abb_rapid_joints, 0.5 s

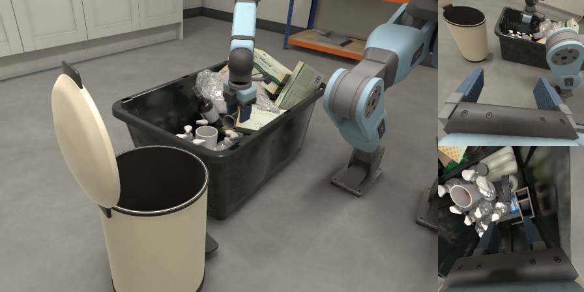R joints 5 58 -47 97 49 -69 43, 354 -462 333, -14 -5 -99, 16 98 -7, 45. L joints 5 29 -37 106 84 -53 115, 424 71 505, 4 -91 -40, -100 -6 3, 94. Torso joints 29. Camera 1148 73 805, -68 -51 -53, -63 78 5
T_ROB_R: MoveAbsJ [5.4,57.8,-47.3,96.9,49.4,-69.1,42.9], vmax, fine, tool0;
T_ROB_R: g_MoveTo 45.3;
T_ROB_L: MoveAbsJ [5.5,28.8,-36.5,106.4,83.8,-53.3,114.8], vmax, fine, tool0;
T_ROB_L: g_MoveTo 94.0;
Set_torso [29.0];

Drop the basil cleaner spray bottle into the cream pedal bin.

T_ROB_R: MoveAbsJ [4.3,56.7,-47.5,90.5,60.6,-70.1,34.5], vmax, fine, tool0;
